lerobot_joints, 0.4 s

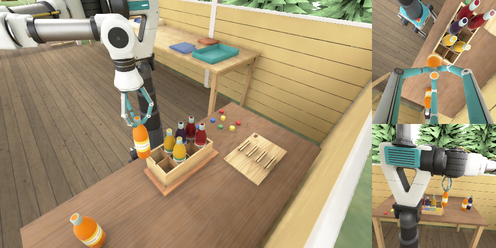R joints 90 60 -92 132 89 -89 64, 447 -219 315, 0 0 -100, 99 13 0, 18, tips 0 -15 198, 14 7 199, -13 8 199. Torso joints 486. Base. Camera 937 -350 721, -62 44 -66, 57 82 2
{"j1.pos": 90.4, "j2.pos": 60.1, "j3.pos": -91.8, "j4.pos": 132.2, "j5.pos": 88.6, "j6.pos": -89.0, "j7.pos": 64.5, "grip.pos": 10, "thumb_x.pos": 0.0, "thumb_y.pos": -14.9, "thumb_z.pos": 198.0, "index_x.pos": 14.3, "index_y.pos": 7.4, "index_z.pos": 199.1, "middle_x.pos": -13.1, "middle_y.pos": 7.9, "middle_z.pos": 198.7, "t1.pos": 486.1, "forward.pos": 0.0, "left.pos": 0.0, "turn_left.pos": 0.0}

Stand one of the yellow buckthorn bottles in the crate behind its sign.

{"j1.pos": 89.8, "j2.pos": 51.4, "j3.pos": -93.0, "j4.pos": 129.5, "j5.pos": 87.5, "j6.pos": -87.7, "j7.pos": 70.5, "grip.pos": 2, "thumb_x.pos": 0.0, "thumb_y.pos": -0.3, "thumb_z.pos": 193.1, "index_x.pos": -8.7, "index_y.pos": -3.6, "index_z.pos": 189.1, "middle_x.pos": 7.2, "middle_y.pos": -3.4, "middle_z.pos": 190.5, "t1.pos": 484.8, "forward.pos": 0.1, "left.pos": -0.1, "turn_left.pos": 0.0}
